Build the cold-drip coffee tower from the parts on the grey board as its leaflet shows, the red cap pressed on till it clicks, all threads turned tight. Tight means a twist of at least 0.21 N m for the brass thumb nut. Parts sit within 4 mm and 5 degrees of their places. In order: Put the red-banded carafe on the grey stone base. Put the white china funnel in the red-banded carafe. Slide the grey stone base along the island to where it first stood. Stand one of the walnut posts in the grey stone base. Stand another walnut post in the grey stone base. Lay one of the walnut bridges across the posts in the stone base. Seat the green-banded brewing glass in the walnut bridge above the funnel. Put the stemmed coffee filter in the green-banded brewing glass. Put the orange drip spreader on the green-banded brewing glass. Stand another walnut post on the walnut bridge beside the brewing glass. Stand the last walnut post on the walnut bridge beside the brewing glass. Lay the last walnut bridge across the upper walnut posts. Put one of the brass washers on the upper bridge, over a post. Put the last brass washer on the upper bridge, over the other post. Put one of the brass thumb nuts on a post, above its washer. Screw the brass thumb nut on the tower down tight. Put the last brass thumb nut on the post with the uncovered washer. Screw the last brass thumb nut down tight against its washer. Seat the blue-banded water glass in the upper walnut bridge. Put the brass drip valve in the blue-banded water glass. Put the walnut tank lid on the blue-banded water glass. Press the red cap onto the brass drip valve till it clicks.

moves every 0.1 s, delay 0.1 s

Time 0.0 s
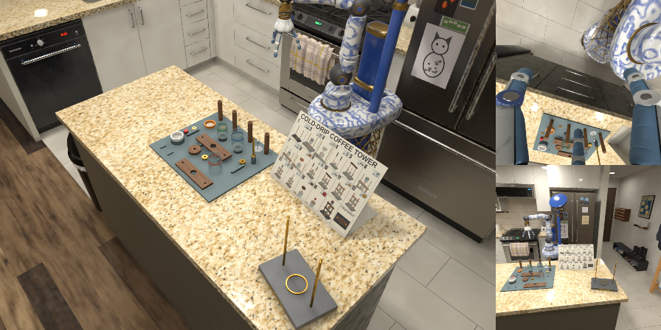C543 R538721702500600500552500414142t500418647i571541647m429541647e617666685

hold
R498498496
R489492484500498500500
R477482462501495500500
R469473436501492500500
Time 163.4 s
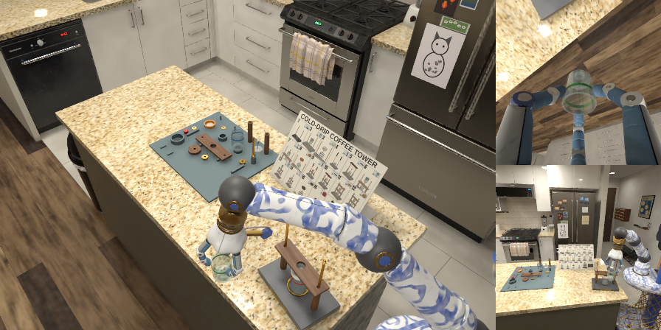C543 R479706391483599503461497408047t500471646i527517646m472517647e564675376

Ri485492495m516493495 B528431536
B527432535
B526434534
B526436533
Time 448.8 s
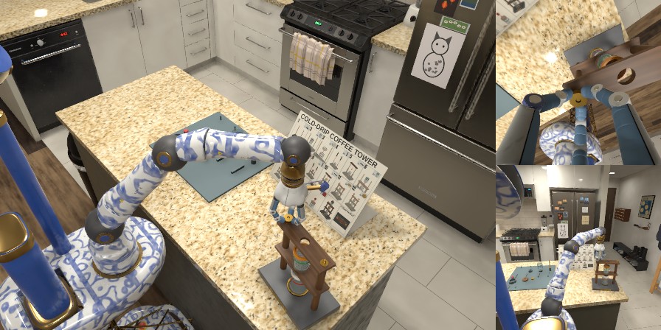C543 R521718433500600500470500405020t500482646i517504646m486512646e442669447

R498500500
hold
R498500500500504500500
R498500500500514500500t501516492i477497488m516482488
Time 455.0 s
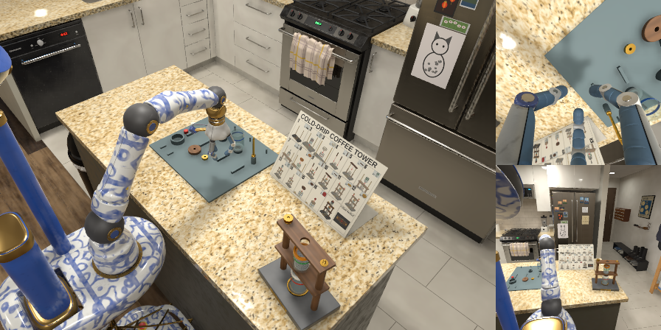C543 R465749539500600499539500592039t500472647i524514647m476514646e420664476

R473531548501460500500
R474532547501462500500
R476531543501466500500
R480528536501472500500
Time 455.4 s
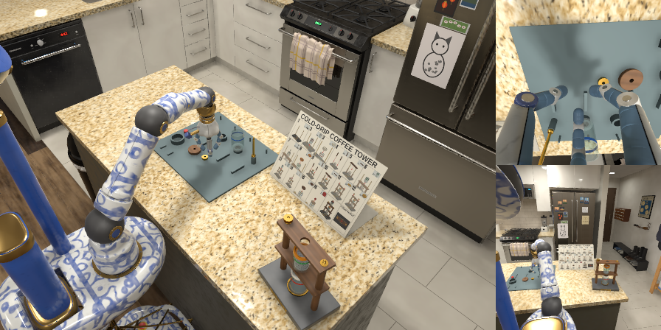C543 R454762560500600499480501598039t500472647i524514647m476514646e423675489

R486523525501479500500
R492516515501485499500
R496508507501492499500
hold
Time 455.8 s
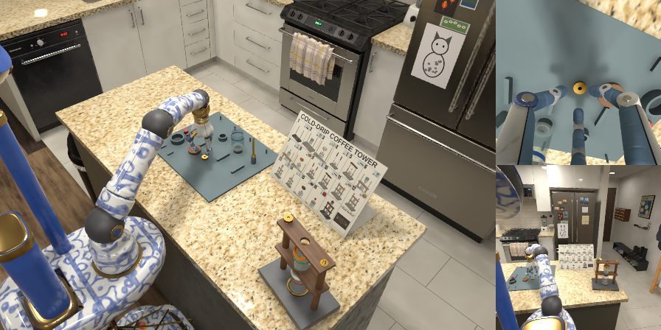C543 R448772571500600499449501586039t500472647i524514647m476514646e423685498

hold
hold
hold
hold
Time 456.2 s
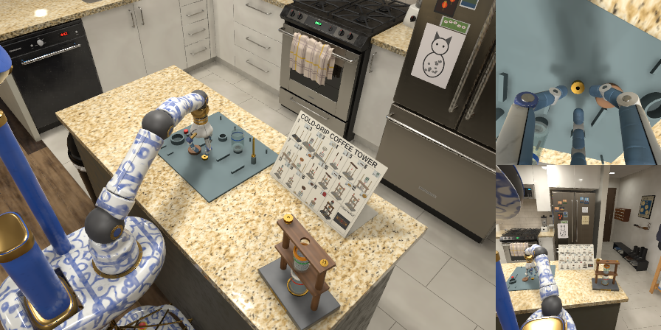C543 R448772572501600500447500585039t500472647i524514647m476514646e423685498

hold
R501510500500507501500
R502520500500513501500
R502524500500511501500
R501521499t500503500i497499500m502499500
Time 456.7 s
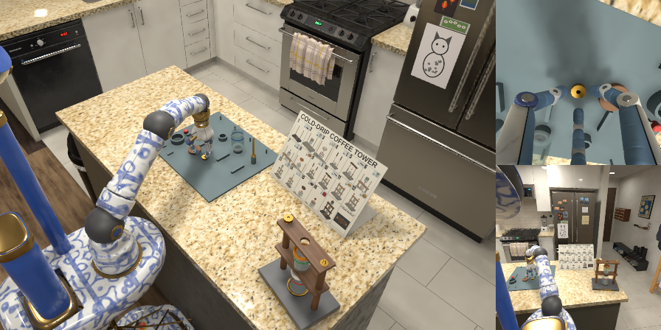C543 R448778572500600500457500590039t500472647i524514647m476514646e424687499

R500513499t500505500i495498500m503498500
R500505500t500505500
Rt500505500i495497500m503498501
Rt500505500i495497500m503498501
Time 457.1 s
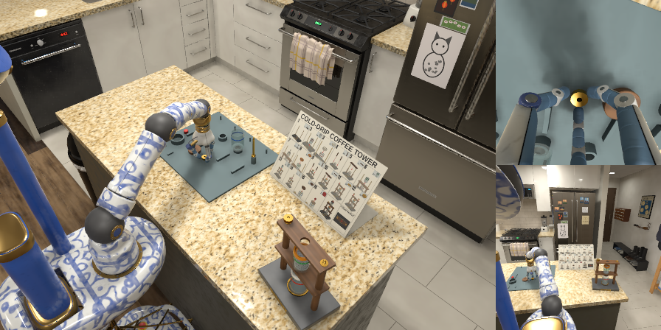C543 R448783572499600500459500591031t500477647i520512647m478513646e425689500

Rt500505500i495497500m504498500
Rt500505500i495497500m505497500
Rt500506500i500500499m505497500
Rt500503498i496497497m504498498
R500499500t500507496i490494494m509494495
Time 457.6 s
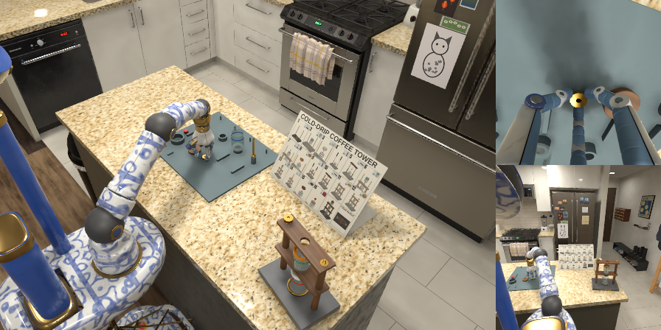C543 R448782572499600500459500591023t500482648i517510648m481511648e425689500

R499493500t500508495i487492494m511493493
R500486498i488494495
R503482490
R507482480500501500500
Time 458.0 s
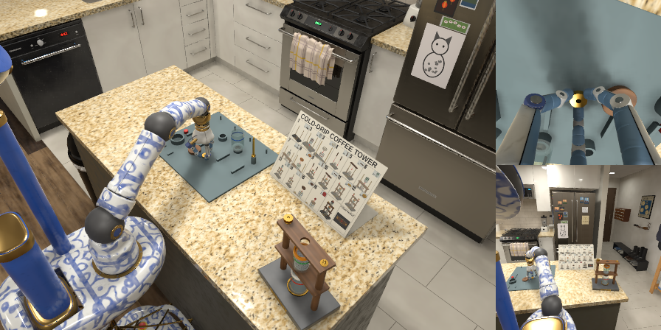C543 R448781572499600500459500591021t500483646i516509646m482510647e424688500

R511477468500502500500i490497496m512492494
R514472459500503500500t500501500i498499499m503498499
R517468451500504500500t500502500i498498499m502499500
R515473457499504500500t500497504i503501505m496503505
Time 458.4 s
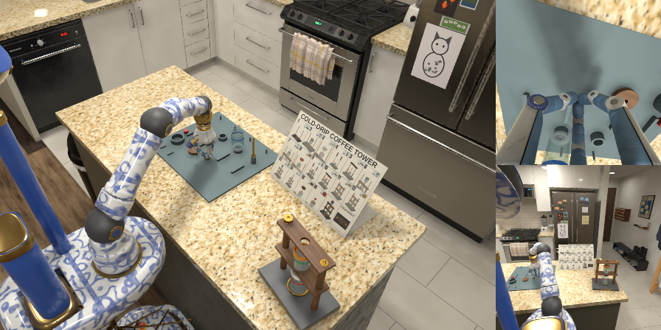C543 R452770560500600501461499592002t500490643i506504642m492504642e425676489

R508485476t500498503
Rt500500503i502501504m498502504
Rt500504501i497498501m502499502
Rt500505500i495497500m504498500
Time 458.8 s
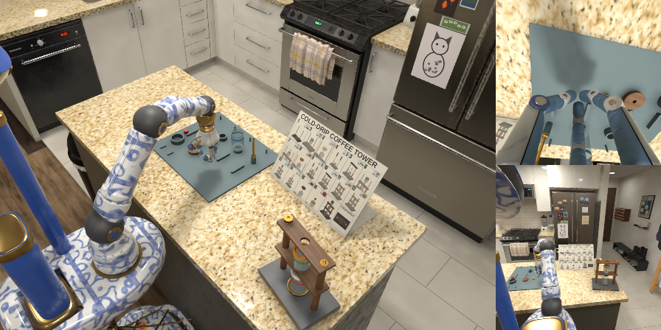C543 R456763548500600501465499594008t500488646i509505647m488507646e423669481

Rt500501500i499500500m501499500
R498501506500499500500t500492499i508505499m495503499
R496503514500498500500t500486500i513507499m490506500
R493506524500495500500t500482500i517509500m486508500
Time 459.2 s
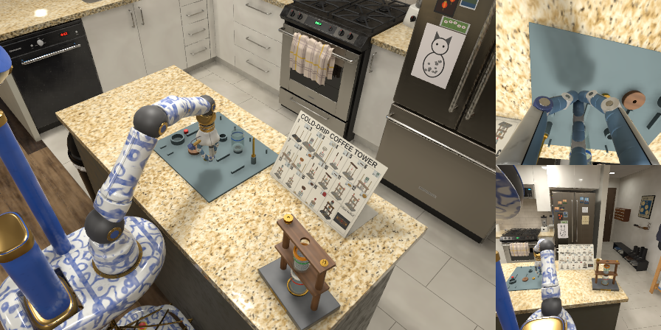C543 R456763549500600500464500593005t500490647i508505647m490506647e424669481

R491509533500492500500
R489512537500490500500
R490514536500490499500i503502500
R492513528501492499500
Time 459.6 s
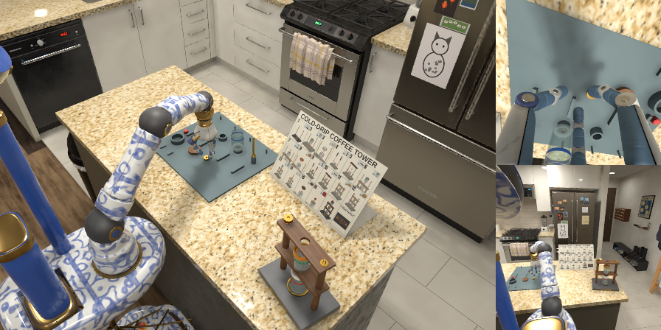C543 R452767562499600499455500589038t500472647i523513647m477513647e425678491

R495512518501495500500
R497508509
hold
hold
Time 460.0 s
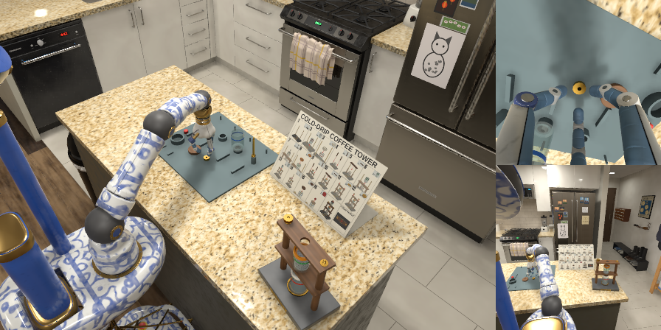C543 R450772570500600499448500585040t500472647i524514647m476514647e425685497

hold
hold
hold
hold
R501506501500504500500
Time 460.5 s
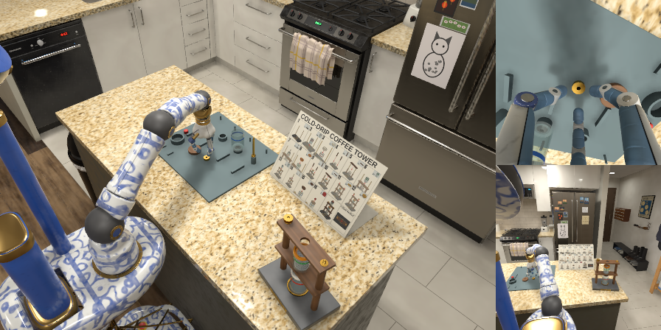C543 R450772571500600500448500585040t500472647i524514647m476514647e425685497

R501513501500508500500
R500518501500509500500
R500518501501507500500
R500516500501504500500
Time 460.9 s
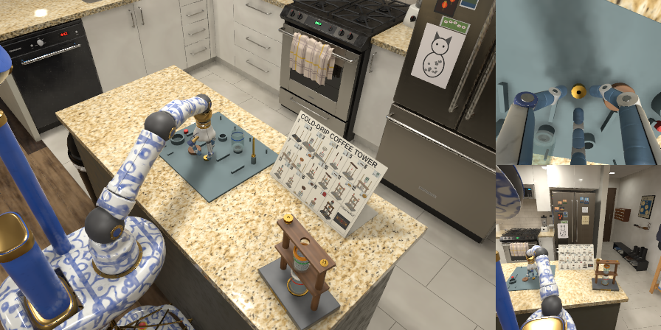C543 R450778571500600500457500590040t500472647i524514647m476514647e425687499

R500514500t500503500i497498500m502498500
R500509500t500506500i495497500m504497500
hold
Rt500506500i495497500m505498500
